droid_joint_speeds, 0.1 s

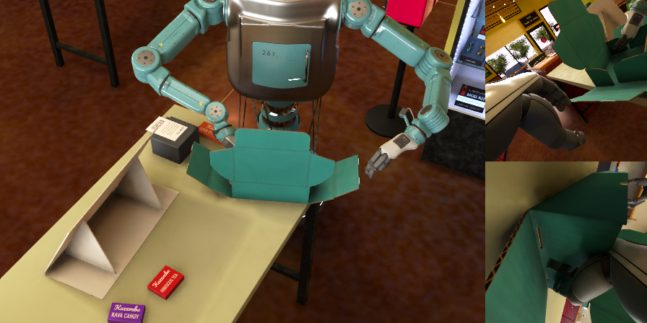R joints 82 42 -97 106 17 -36 -2, 603 -112 30, 79 -16 -60, 13 99 -9, 0, tips 15 34 122, 20 46 123, 3 46 123. L joints 54 60 -40 85 110 -53 -40, 578 304 95, 12 -37 -92, -69 64 -34, 50, tips 15 -15 125, 21 -79 126, 4 -79 125. Torso joints 231. Base. Camera 1859 26 1385, -70 -7 -71, -9 100 -1

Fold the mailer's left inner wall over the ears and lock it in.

[0.00, 0.00, 0.00, 0.00, 0.00, 0.00, 0.00, 1.00, 0.000, 0.000, 0.000, 0.000, 0.000, 0.000, 0.000, 0.000, 0.000, -0.71, -0.08, 0.21, 0.11, 0.32, 0.73, -0.08, 0.48, 0.000, 0.000, 0.000, 0.000, 0.000, 0.000, 0.000, 0.000, 0.000, 0.000, 0.000, 0.000, 0.00]
